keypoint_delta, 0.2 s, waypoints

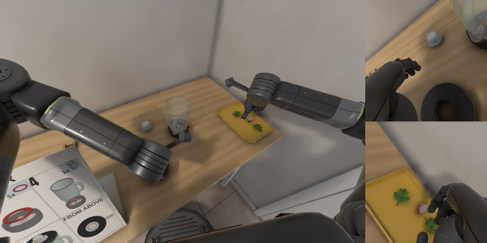R 277 432 420, 0 100 0, 59 0 81, 21, tips 17 22 107, 17 71 108, 6 44 74, -10 40 66, -22 39 59. L -112 462 221, 0 100 0, 57 0 -82, 96, tips 15 28 113, 21 -122 114, 4 -122 115, -13 -122 111, -28 -117 92. Base. Head -10 49. Camera 543, 0 76 65, 100 0 0

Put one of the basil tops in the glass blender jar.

R558515502497501509503501491t499499500i500500500m500500500r500500500l500500500 L500500500496501502502501495t500501500r500501501l500499500 B500500500 E498499
